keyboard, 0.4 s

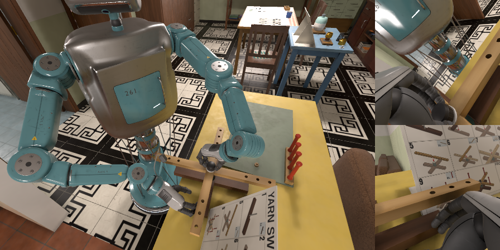R -10 647 291, 62 72 30, 45 -1 -89, 39, tips 15 20 124, 21 74 126, 4 74 125. L 65 573 382, 0 100 0, 83 0 -56, 26, tips 15 -26 124, 20 -67 125, 4 -66 125. Base. Camera 678, -3 69 72, 100 4 0

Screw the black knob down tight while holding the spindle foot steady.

L> q14 z11 thumb 0 7 0 index 0 -6 0 middle 0 -7 0
